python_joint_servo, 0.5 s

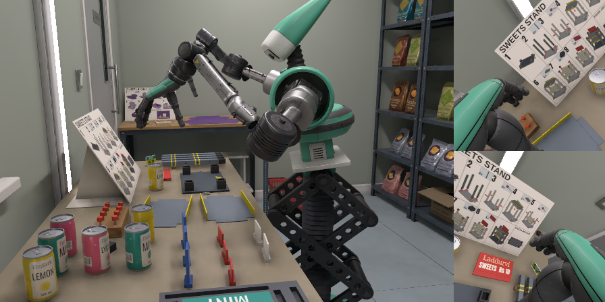R joints 119 29 -78 106 -103 97 -106, 481 -17 1140, 0 0 -100, 100 0 0, 96, tips 15 -12 123, 21 106 124, 4 106 125, -13 107 122, -28 104 102. L joints 46 69 -4 121 73 -96 30, 459 319 1077, -1 -4 -100, -100 6 1, 96, tips 15 12 123, 21 -106 124, 4 -106 125, -13 -107 122, -28 -104 102. Torso joints 221. Base. Camera 144 1445 1229, 11 -97 -20, -99 -11 -2
right.servo_j([2.078, 0.506, -1.360, 1.843, -1.799, 1.701, -1.847])
right.gripper.move(0.096)
right.move_thumb(0.015, -0.012, 0.123)
right.move_index(0.021, 0.106, 0.124)
right.move_middle(0.004, 0.106, 0.125)
right.move_ring(-0.013, 0.107, 0.122)
right.move_little(-0.028, 0.104, 0.102)
left.servo_j([0.803, 1.199, -0.078, 2.120, 1.280, -1.675, 0.530])
left.gripper.move(0.096)
left.move_thumb(0.015, 0.012, 0.123)
left.move_index(0.021, -0.106, 0.124)
left.move_middle(0.004, -0.106, 0.125)
left.move_ring(-0.013, -0.107, 0.122)
left.move_little(-0.028, -0.104, 0.102)
torso.move(0.221)
base.move(0.000, 0.000, 0.000)

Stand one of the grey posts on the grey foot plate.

right.servo_j([2.074, 0.507, -1.361, 1.844, -1.801, 1.699, -1.847])
left.servo_j([1.175, 1.174, -0.424, 2.021, 1.354, -1.659, 0.542])
torso.move(0.222)
